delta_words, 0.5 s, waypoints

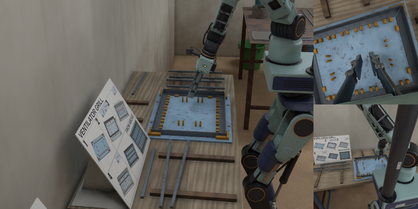R 145 770 1669, -34 94 4, 14 0 99, 23. Base. Camera 860, -1 45 90, 100 2 0

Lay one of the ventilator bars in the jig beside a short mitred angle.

R right 80 up 14 away 183 tipright 1 B500500500
